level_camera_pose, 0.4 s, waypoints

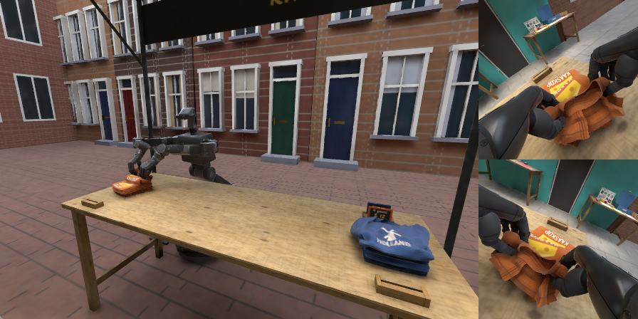R -737 449 1515, 20 96 -18, -52 -5 -85, 3, tips 17 41 123, 21 59 126, 4 59 126, -13 51 122, -27 53 109. L -646 448 1441, -22 96 16, 71 5 70, 6, tips 18 -40 122, 22 -62 126, 4 -61 125, -12 -56 122, -28 -58 110. Base. Camera 545, 0 22 98, 100 0 0
R316612629520596482448495415003t500500500i500500500m500500500r500500500l500500500 L338612610478596516571505570006t500500500i500500500m500500500r500500500l500500500 B500500500

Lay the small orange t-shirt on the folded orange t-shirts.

R316612628520596482448495415008t498494501i500500499m500500499r500509500l500507500 L339612610478596516571505570015t497509502i500499500m500497501r500492500l500493500
